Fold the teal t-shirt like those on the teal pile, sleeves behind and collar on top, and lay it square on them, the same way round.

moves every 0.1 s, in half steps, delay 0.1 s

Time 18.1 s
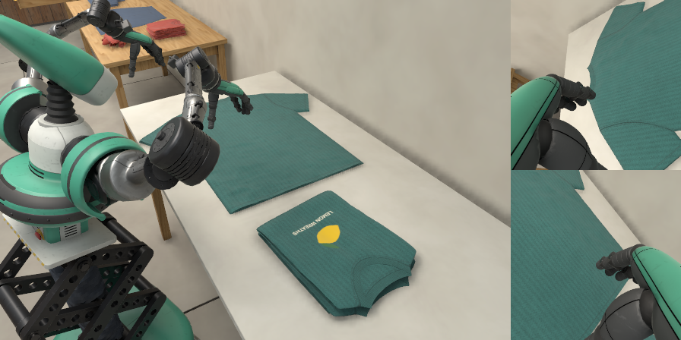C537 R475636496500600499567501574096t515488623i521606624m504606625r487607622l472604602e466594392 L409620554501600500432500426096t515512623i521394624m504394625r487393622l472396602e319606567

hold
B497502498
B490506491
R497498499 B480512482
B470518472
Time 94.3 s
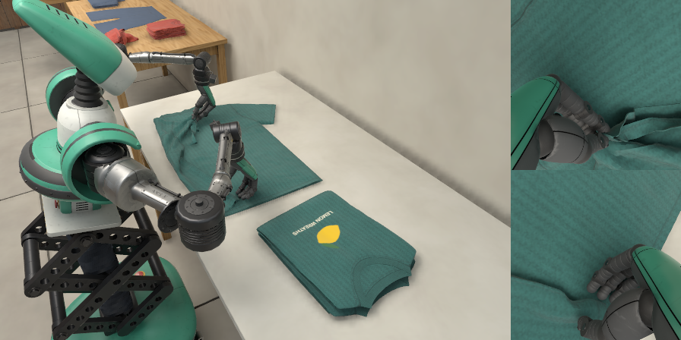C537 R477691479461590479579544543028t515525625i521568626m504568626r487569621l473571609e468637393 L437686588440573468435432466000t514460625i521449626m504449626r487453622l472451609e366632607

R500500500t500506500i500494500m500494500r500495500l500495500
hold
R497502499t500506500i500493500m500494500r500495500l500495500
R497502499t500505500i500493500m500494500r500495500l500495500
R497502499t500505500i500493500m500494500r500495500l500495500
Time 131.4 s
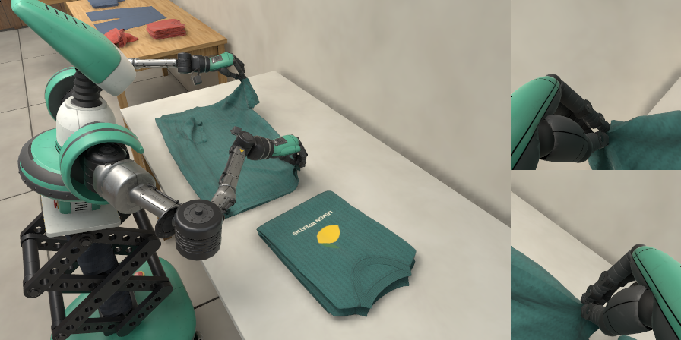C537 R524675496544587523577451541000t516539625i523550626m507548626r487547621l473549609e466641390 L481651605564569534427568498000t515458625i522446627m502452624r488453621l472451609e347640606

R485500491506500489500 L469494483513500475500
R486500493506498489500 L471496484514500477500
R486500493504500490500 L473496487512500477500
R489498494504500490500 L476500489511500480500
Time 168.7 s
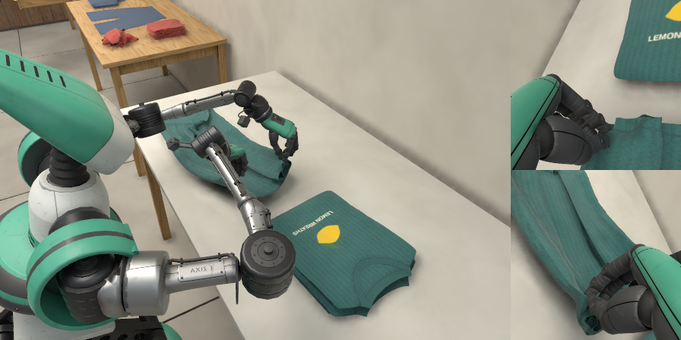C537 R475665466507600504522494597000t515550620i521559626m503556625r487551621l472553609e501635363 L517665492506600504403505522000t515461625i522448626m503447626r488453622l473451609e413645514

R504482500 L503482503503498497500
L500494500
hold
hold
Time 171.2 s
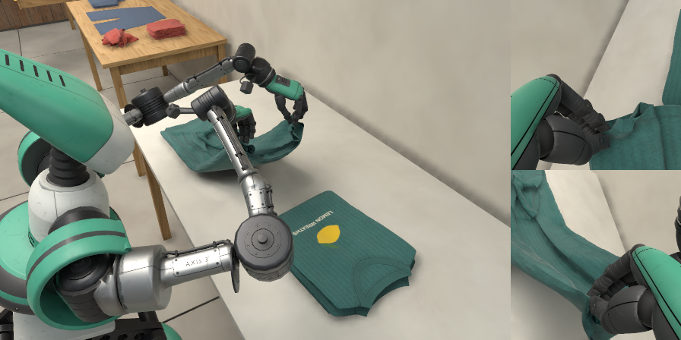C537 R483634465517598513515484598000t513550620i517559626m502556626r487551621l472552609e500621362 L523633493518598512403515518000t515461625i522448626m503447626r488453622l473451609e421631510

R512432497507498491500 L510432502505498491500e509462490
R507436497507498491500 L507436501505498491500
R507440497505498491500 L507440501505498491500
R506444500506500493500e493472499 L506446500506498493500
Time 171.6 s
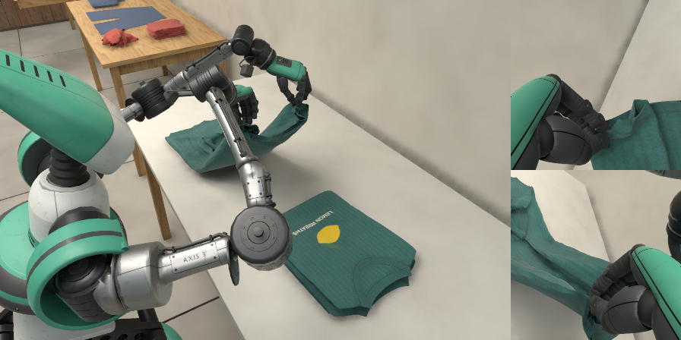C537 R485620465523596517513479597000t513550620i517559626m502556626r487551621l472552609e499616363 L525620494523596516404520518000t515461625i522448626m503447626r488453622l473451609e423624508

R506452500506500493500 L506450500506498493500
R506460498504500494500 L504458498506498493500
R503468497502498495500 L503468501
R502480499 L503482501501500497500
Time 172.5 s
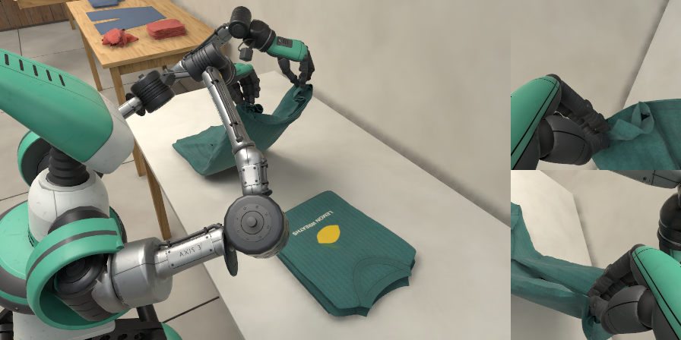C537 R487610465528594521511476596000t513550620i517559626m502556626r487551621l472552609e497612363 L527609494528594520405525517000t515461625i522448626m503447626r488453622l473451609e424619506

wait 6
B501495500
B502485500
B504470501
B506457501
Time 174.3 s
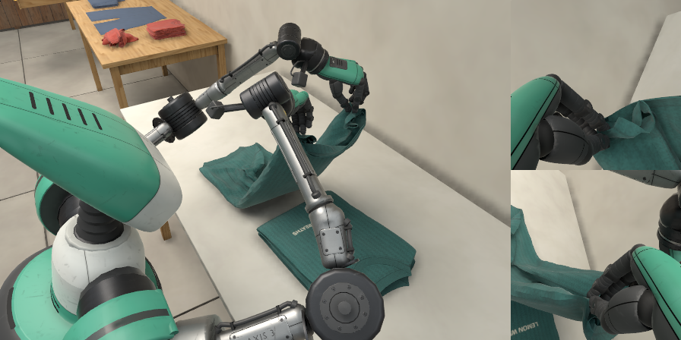C537 R517610425528594521510475596000t513550620i517559626m502556626r487550621l472552609e529612321 L556609454527594520404524517000t515461625i522448626m503447626r488453622l473451609e455619464

B503482500
hold
hold
hold
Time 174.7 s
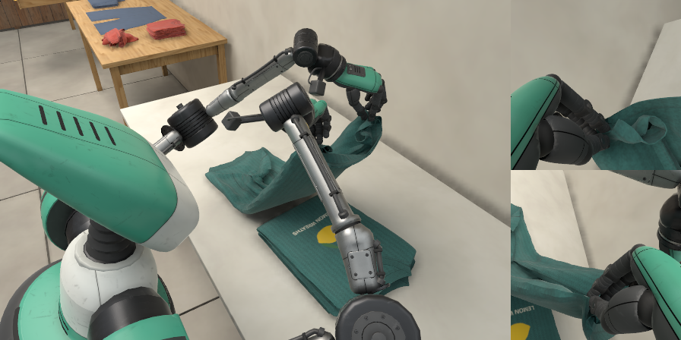C537 R521610419527594521510475596000t513550620i517559626m502556626r487550621l472552609e532612317 L561609448527594520404524517000t515461625i522448626m503447626r488453622l473451609e457619460

hold
hold
hold
hold
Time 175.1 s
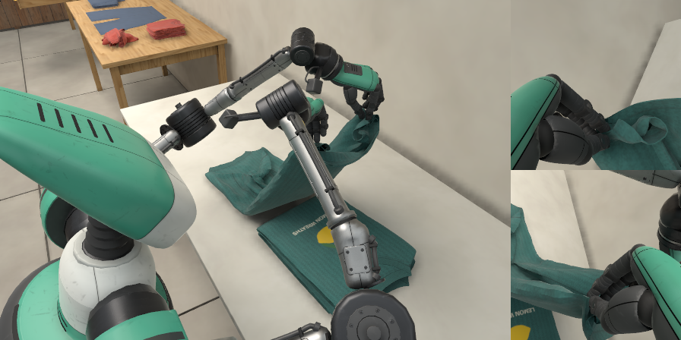C537 R521610420528594521510476596000t513550620i517559626m502556626r487550621l472552609e531612318 L560609449528594520404524517000t515461625i522448626m503447626r488453622l473451609e457619460

hold
hold
hold
hold
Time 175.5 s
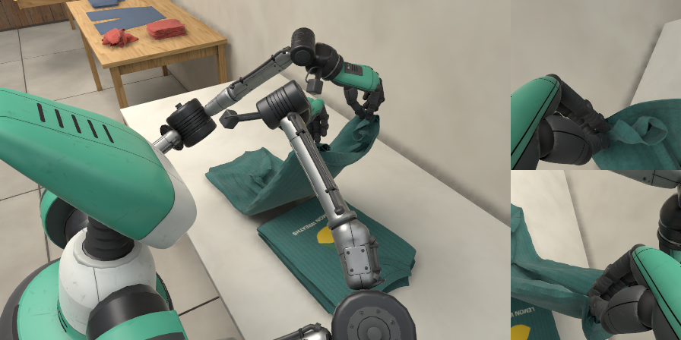C537 R521609420528594521510476596000t513550620i517559626m502556626r487550621l472552609e531612318 L560609449528594520405525517000t515461625i522448626m503447626r488453622l473451609e457619460

hold
hold
R500510496 L500510496
R504522490 L504520490
R507532486499500503500 L509532485499500503500
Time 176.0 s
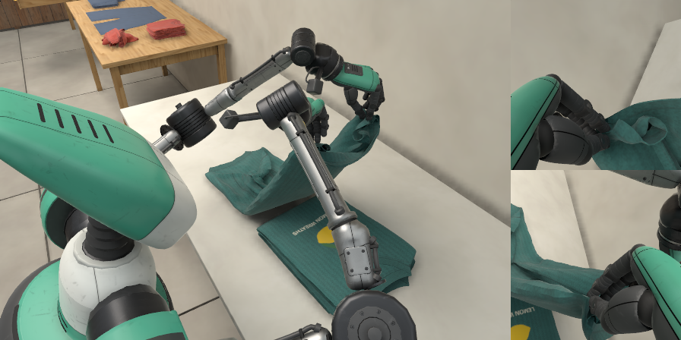C537 R521611419528594521510476596000t513550620i517559626m502556626r487550621l472552609e532613316 L560611449528594520405525517000t515461625i522448626m503447626r488453622l473451609e457620460

R509534485 L510536483
R510540483497502503500 L511542480499500503500
R511544480 L510544478499500503500
R512548477497500503500 L511548476
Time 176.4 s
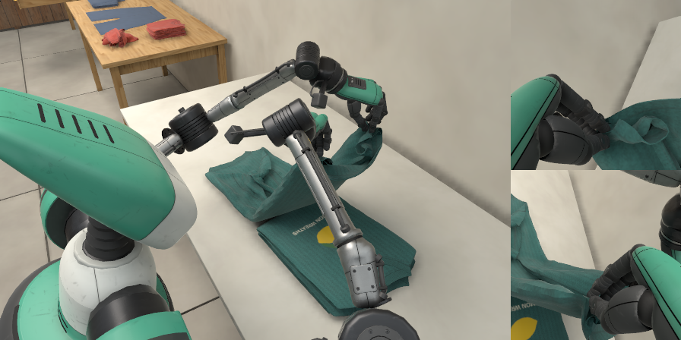C537 R522617417526594520511477597000t513550620i517559626m502556626r487550621l472552609e533617313 L562617446526594519404523516000t515461625i522448626m503447626r488453622l473451609e458623460

R515552474 L515552474499502503500
R517558473497500503500 L517558473497502503500
R519562473497502503500 L518560471
R520564470498502505500e500532454 L519564468497500503500
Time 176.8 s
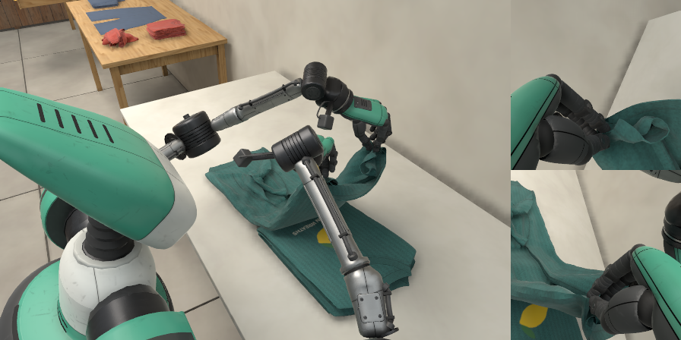C537 R526629411524595518512479597000t513550620i517559626m502556626r487550621l472552609e535625305 L565629440524595518404521517000t515461625i522448626m503447626r488453622l473451609e460629459

R523568467498500505500e497532447 L522568465
R524570464497500503500 L524570464497500503500
R526572465497500503500 L526572465497500503500e515520485
R526572465497500503500 L526572465497500503500
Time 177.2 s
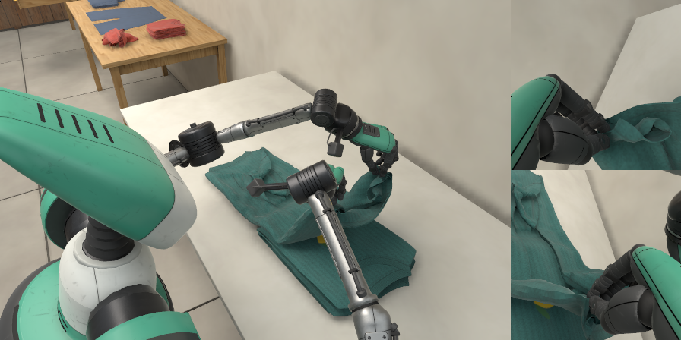C537 R530643405522596516513480597000t513550620i517559626m502556626r487550621l472552609e534632294 L570643433522596516403519517000t515461625i522448626m503447626r488453622l473451609e463635456

R526572465497500503500 L525570468497500503500
R525568468497500503500 L525568466497500503500
R524564468497500503500 L522564469497500503500
R523562471497500503500 L521560472499500503500
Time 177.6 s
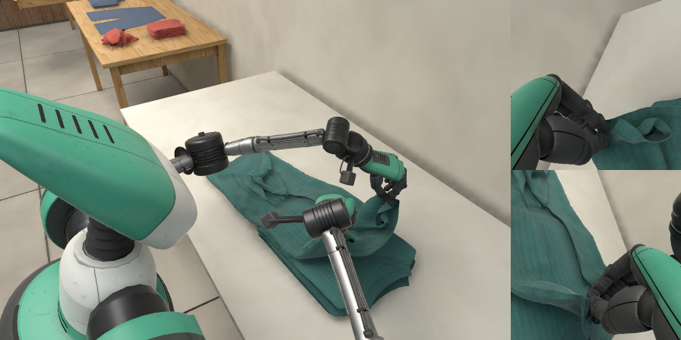C537 R536658398519597515514482598000t513550620i517559626m502556626r487550621l472552609e531639285 L575658426519597514403517516000t515461625i522448626m503447626r488453622l473451609e467639452

R521558472495500504500 L520558474497500503500
R518554475 L518552475497500503500
R515546479497500503500 L515546479497500503500
R512542482497500503500 L512540482
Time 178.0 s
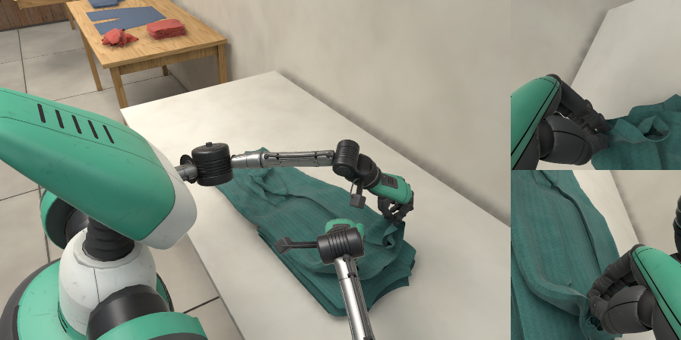C537 R540669393517598512514485598000t513550620i517559626m502556626r487550621l472552609e529643279 L579669421516598512402514516000t515461625i522448626m503447626r488453622l473451609e470644447

R511536485497500503500e492502482 L510536487499500503500
R508532488497500503500 L510532487497500503500
R509526490 L509526490
R507524491499500503500 L507524491498500501500
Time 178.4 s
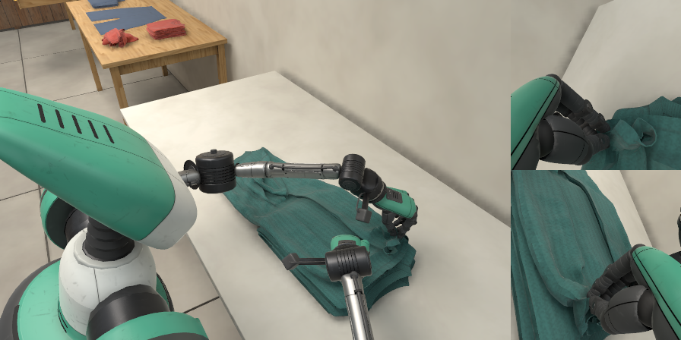C537 R541676390514598511514487598000t513550620i517559626m502556626r487550621l472552609e527643277 L581676418514598511402512516000t515461625i522448626m503447626r488453622l473451609e472646444

R506520493499500503500 L506520493499500503500
R505516496 L504516494
R503514497499500503500 L502512495499500503500
R503510497 L500512496498500501500
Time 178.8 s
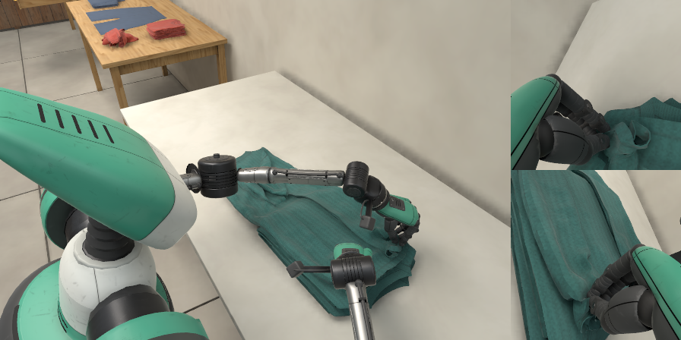C537 R543681388513599510514488598000t513550620i517559626m502556626r487550621l472552609e527644276 L582680417513599510402511516000t515461625i522448626m503447626r488453622l473451609e472647442

R501508497498500501500 L501508497
hold
hold
hold
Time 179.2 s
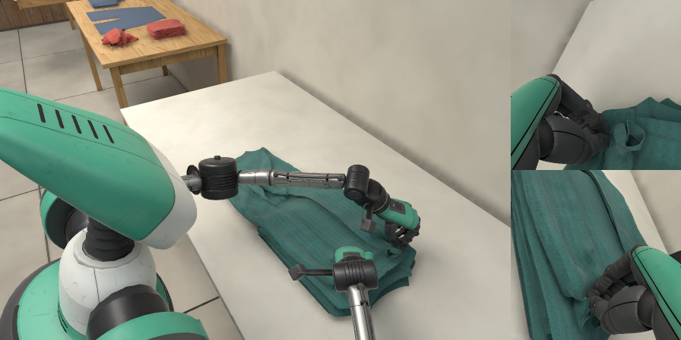C537 R543682388512599509514489598000t513550620i517559626m502556626r487550621l472552609e527645276 L583682417512599509402511516000t515461625i522448626m503447626r488453622l473451609e473647441

hold
hold
R498498501 L499500503
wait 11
R501500497499500503500 L501498497499500503500
R505500496 L504500494497500503500
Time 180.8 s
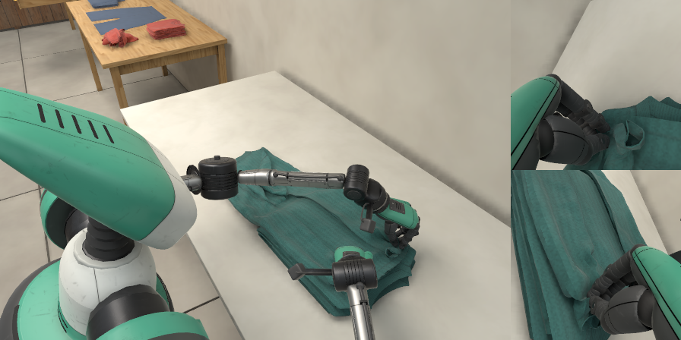C537 R543682388512599509514489598000t513550620i517559626m502556626r487550621l472552609e527645276 L583682417512599509402511516000t515461625i522448626m503447626r488453622l473451609e473647441

R508502492497500503500 L506500493497498503500
R508504492497498503500 L507502491495498504500
R508506492496500506500 L505504491496500506500
R506508493496500506500 L506508493496500506500
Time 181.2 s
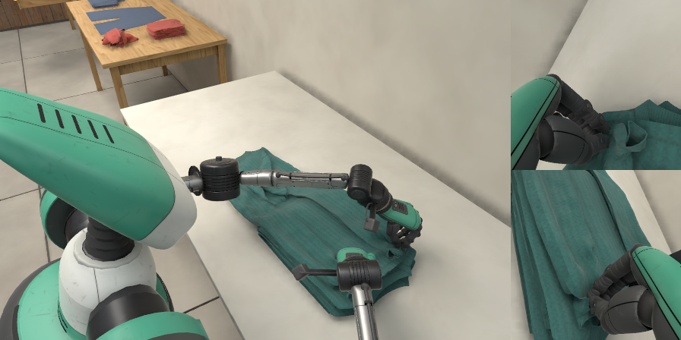C537 R544683387510599507514491599000t513550620i517559626m502556626r487550621l472552609e527645276 L584682415509599506401508515000t515461625i522448626m503447626r488453622l473451609e475646438

R504510494496500506500 L504510494497500503500
R503510497 L503510497497500503500
R501506497 L501508497
hold
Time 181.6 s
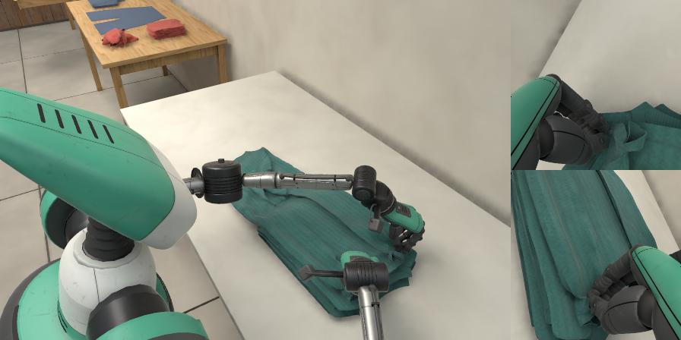C537 R545684386506600505514494599000t513551620i517559626m502556626r487550621l472552609e527645276 L584684414506600504401505515000t515461625i522448626m503447626r488453622l473451609e476646435

hold
hold
Rt505517490i502481492m502491495r500501501l500501500 Lt504466484i497518492m501509495r500499500l499499501
Rt504501499i503492497m502500498r500508501l499507501 Lt502484493i498505497m501500498r500493500l498491501
Rt502482503i503505499m502509499r500516501l500514501 Lt500506498i499489500m501489499r499482500l499485501
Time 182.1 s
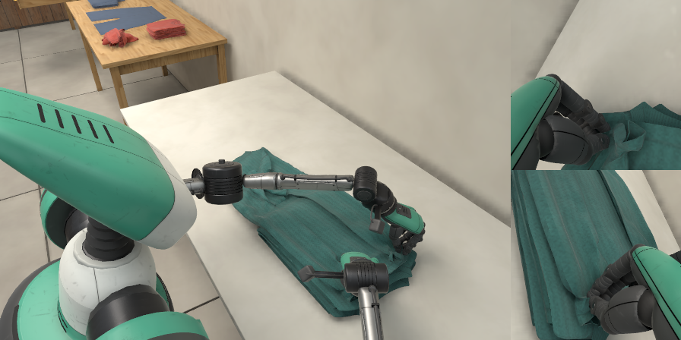C537 R545685386506600505514494599000t513550620i517559626m502556626r487551622l472553609e527645276 L584685414506600504401505515000t515461625i522448626m503446626r488452622l472450610e476646435

R500500500t502475505i503509500m502512500r501513500l501516500 Lt500514500i499485500m501486500r500481500l500484500
Rt501474504i501512500m501512500r501508499 Lt500517500i500483500m500487500
R500500500t500487502i501507501m500506501r500505499l501506499 Lt500512501i500490499m500493500r501494500l501494499
Rt500496500i500502500m500501500 Li500497499m500498499r500498500l501495499
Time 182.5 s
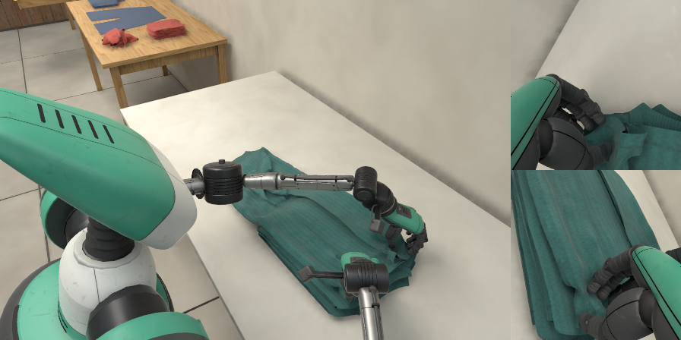C537 R545685385506600505515494599030t515524624i521569625m504569625r488566621l473570609e527645276 L584685414506600504401505515029t515474624i521431626m504431625r488432622l472433610e476646435

Rt500501500l500501500 Lm500501500
Lm500501500
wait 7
R500496500498500501500 L500496500t501500500
R500492500 L501490502t500499500
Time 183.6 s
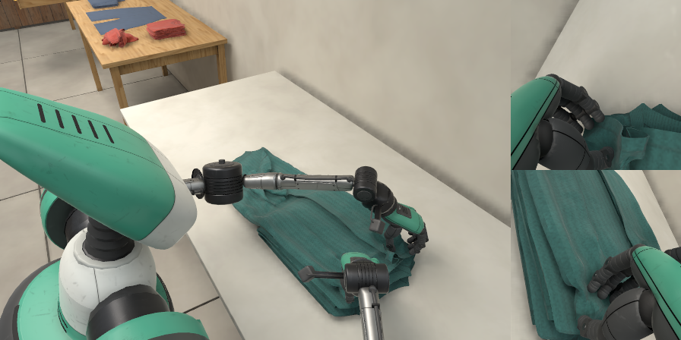C537 R545685385506600505514494599028t515525624i521568625m504568625r487568621l473571609e527645276 L584685414506600504401505515029t515476624i521431625m504432625r487431622l473429609e476646435

R500484500 L501482502
R500476500499500503500 L500476500498500501500
R498468501 L499468498499500503500
R498460501497500503500 L500460500499500503500
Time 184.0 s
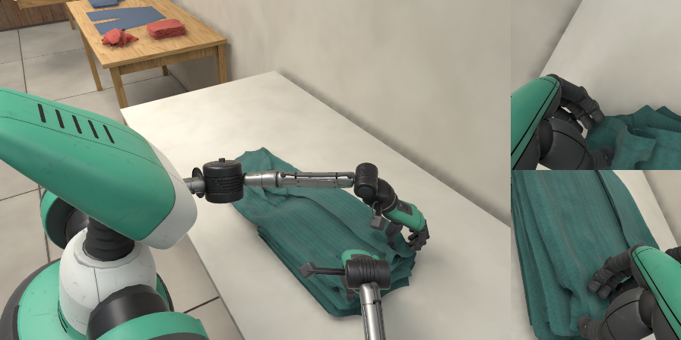C537 R545681385505600504514495599028t515525624i521568625m504568625r487568621l473571609e527644277 L585681414506600504401505515028t515475624i521431625m504432625r487431622l473429609e476644435

R498452501 L499452503499500503500
R495444504497500503500 L495446504497500503500e503466501
R486436513497500503500 L488436512497500503500
R476430521497500503500 L478428520497500503500
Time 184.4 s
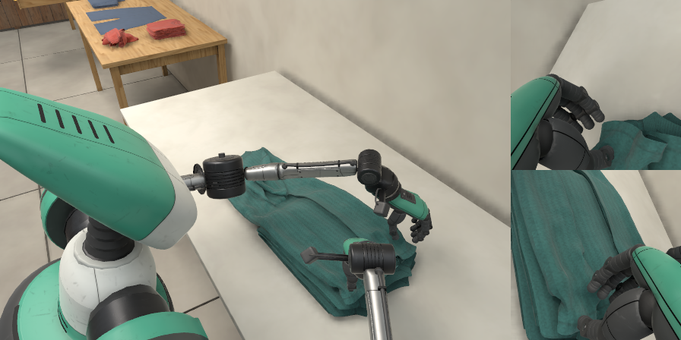C537 R544671386503600502515497599028t515525624i521568625m504568625r487568621l473571609e529641280 L584671415503600503401503515028t515475624i521431625m504432625r487431622l473429609e477638435

R472426527497500503500e516468539 L472426527497500503500
R470428528497500503500 L469428528497500503500
R471436525497500503500 L471436525497500503500
R474450522 L476450521
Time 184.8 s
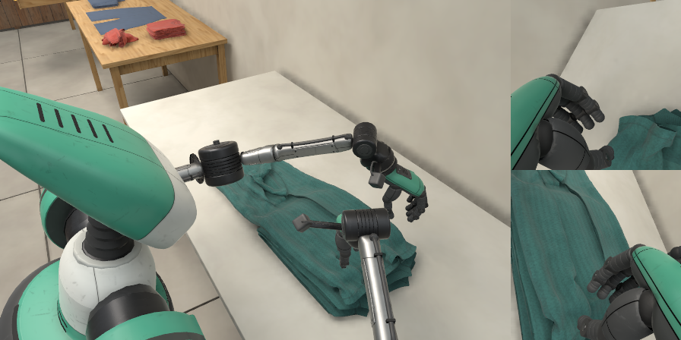C537 R539657391501600500515500599028t515525624i521568625m504568625r487568621l473571609e532635288 L578657420501600501401501515028t515475624i521431625m504432625r487431622l473429609e474633440

R486470513 L486470513499500503500
hold
R500498500
hold
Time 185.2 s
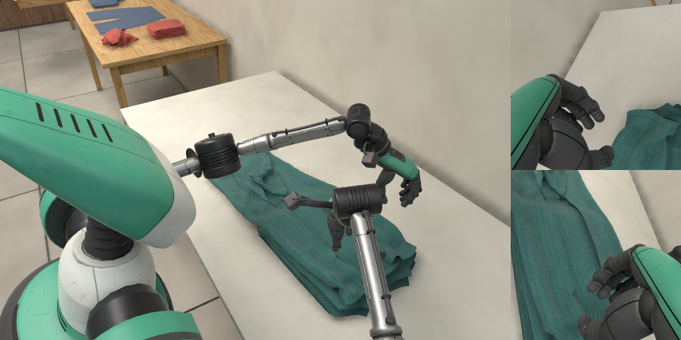C537 R536652393500600500515500599028t515525624i521568625m504568625r487568621l473571609e533633290 L576652422500600500401500515028t515475624i521431625m504432625r487431622l473429609e474631442

L500500500
R503500501500502500500t500502500r500499500l500498500 L490500508t500499500i500499500r500501500l500502500
R507502501t500507499i500497500m500498500 L477500523t500494499i500502500m500501500
R510502504500502500500t500502500i500499500m500499500 L460502539t500499500i500501500
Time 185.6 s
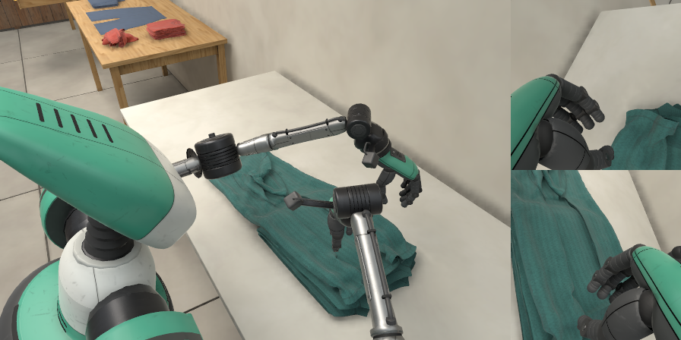C537 R537652393500600500515500599027t515526624i521568625m504568625r487568621l473570609e533633291 L575652423500600500401500515028t515474624i521431625m504432625r487432622l472430609e472632444

R514502507500502500500t500506499i500497500m500498500 L448502548t500497499
R517502510500504500500t500497500i501500500m500499500 L440504553t501492498i500504499m500503499
R522504510500506500500i500501500 L432504555t500500501i500499500m500501500e443518565
R524504511500506500500i500501500 L427506554501498502500t500497500i500502500m500501500
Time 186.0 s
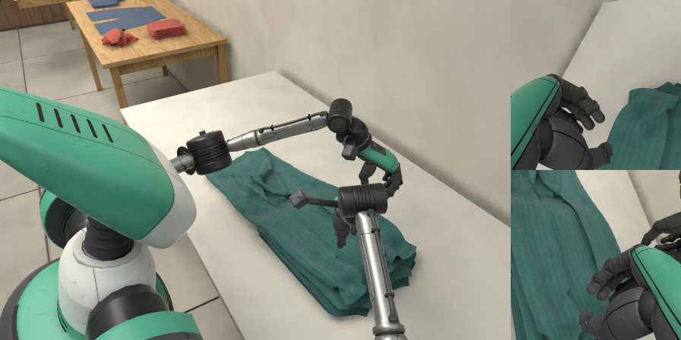C537 R540653395500600500517500598022t515529624i521566625m504566625r487567621l473569609e533634292 L564653433500600500401500515019t516468623i521434625m504434625r487432622l472431609e463637456

R527504513500506500500m500501500 L423504554t499506502i500499501m500499501
R530506515500506500500 L420506547t500504500
R534508518500508500500 L419506539
R535510526500508500500 L417510529
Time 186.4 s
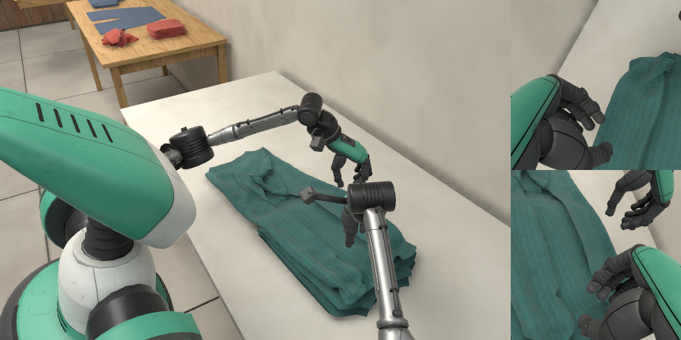C537 R546654398499600500522500598025t515527624i521567625m504567625r487567621l473569609e534634296 L549654443500600501401500513024t515472624i521433625m504433626r487432622l472431609e449641468

R536510539502510499500 L413512519
R532512556502512499500e506492552 L410514512
R529514570499512498500 L409514506498500501500
R521516580499512498500 L410514499e416502527
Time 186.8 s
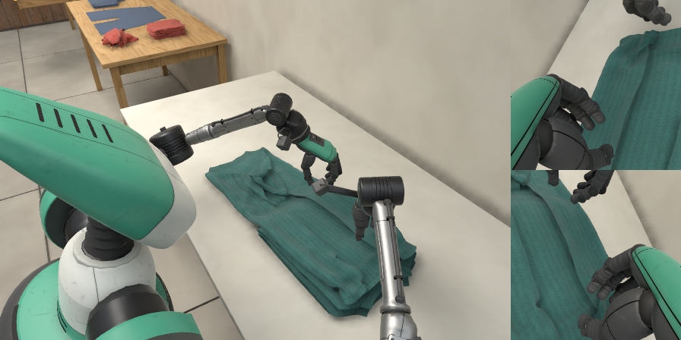C537 R552656405499600500528500596026t515527624i521567625m504567625r487567621l473569609e535634302 L534656446500600501401500514025t515473624i521433625m504433626r487432622l472431609e437644473

R513516583501512497500 L417514489
R504514581501512497500 L429514480
R496512573502510499500 L440514471
R490512569502508499500 L452512464
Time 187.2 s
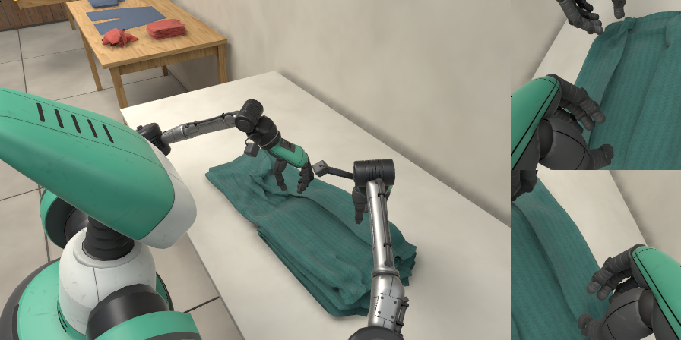C537 R555660423500600499536501593026t515527624i521567625m504567625r487567621l473569609e534633321 L516660444501600500401501513025t515473624i521433625m504433626r487432622l472431609e418644478

R485512567502508499500 L461512458
R482512566499508498500 L470512454
R481510562499506498500 L476512454
R479510559502506499500e480490552 L482510453
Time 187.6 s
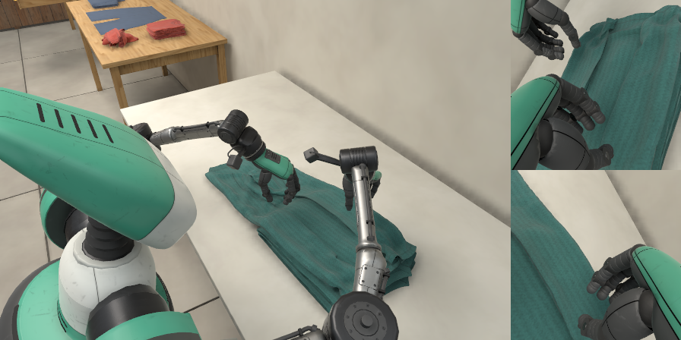C537 R552662436499600499541501591026t515527624i521567625m504567625r487567621l473569609e531632334 L508662435500600500401500513025t515473624i521433625m504433626r487432622l472431609e415645478

R479508552502506499500 L489508453
R480506545 L492506456
R482506540500504500500 L494506461
R486504530 L497504471
